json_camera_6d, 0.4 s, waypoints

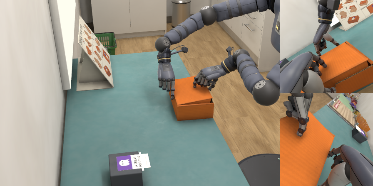R 140 -7 1772, 5 87 50, 10 49 -87, 66, tips 17 -12 123, 17 97 126, 7 43 74, -10 40 66, -21 39 59. L 291 -29 1746, -24 77 59, 97 14 20, 38, tips 15 -11 124, 15 -85 125, 6 -44 75, -10 -40 66, -21 -39 59. Base. Camera 952, -4 -87 -50
{"right": {"position": [0.140, -0.007, 1.772], "rotation": [0.994, -0.089, 0.063, 0.099, 0.490, -0.866], "gripper": 0.066, "thumb": [0.017, -0.012, 0.123], "index": [0.017, 0.097, 0.126], "middle": [0.007, 0.043, 0.074], "ring": [-0.010, 0.040, 0.066], "little": [-0.021, 0.039, 0.059]}, "left": {"position": [0.291, -0.029, 1.746], "rotation": [-0.067, -0.622, 0.780, 0.970, 0.144, 0.198], "gripper": 0.038, "thumb": [0.015, -0.011, 0.124], "index": [0.015, -0.085, 0.125], "middle": [0.006, -0.044, 0.075], "ring": [-0.010, -0.040, 0.066], "little": [-0.021, -0.039, 0.059]}, "base": [0.000, 0.000, 0.000]}

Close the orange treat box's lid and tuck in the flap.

{"right": {"position": [0.139, -0.007, 1.772], "rotation": [0.994, -0.088, 0.064, 0.099, 0.491, -0.866], "gripper": 0.068, "thumb": [0.016, -0.012, 0.123], "index": [0.016, 0.100, 0.125], "middle": [0.007, 0.043, 0.074], "ring": [-0.010, 0.040, 0.066], "little": [-0.021, 0.039, 0.060]}, "left": {"position": [0.294, -0.015, 1.755], "rotation": [-0.075, -0.597, 0.799, 0.965, 0.159, 0.209], "gripper": 0.037, "thumb": [0.015, -0.011, 0.124], "index": [0.015, -0.082, 0.126], "middle": [0.006, -0.044, 0.075], "ring": [-0.010, -0.040, 0.066], "little": [-0.021, -0.039, 0.059]}, "base": [0.000, 0.000, 0.000]}
